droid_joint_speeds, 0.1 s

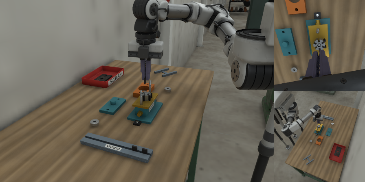R joints 70 104 -68 130 -65 97 -34, 571 -8 1027, 0 1 -100, -99 -14 0, 4. Torso joints 611. Base. Camera 321 667 1316, 35 -83 -43, -92 -38 -2

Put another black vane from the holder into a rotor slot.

[0.26, -0.17, -0.23, 0.12, -0.28, -0.11, 0.06, 1.00, 0.000, 0.000, 0.000, 0.00]
